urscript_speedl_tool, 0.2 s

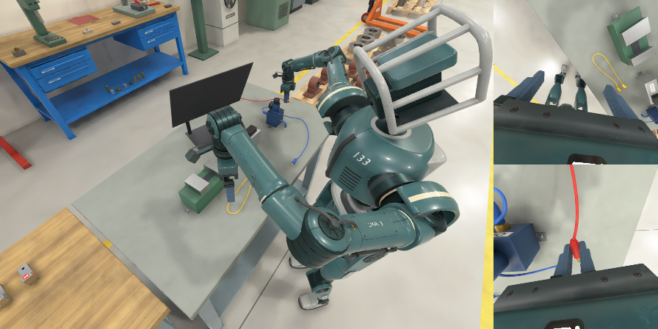R 234 816 1254, 5 100 -1, 42 -1 91, 14. L -53 540 422, 0 100 0, -12 0 99, 110. Base. Camera 1777, 0 74 67, 100 1 0

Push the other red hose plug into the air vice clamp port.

speedl(in_tool([0.160, -0.118, -0.164, 0.08, 0.32, 0.85]), a=5) # right
rq_move(254) # right
speedl(in_tool([0.000, 0.000, 0.000, 0.00, 0.00, 0.00]), a=5) # left
rq_move(0) # left
set_base([0.000, 0.000, 0.00])
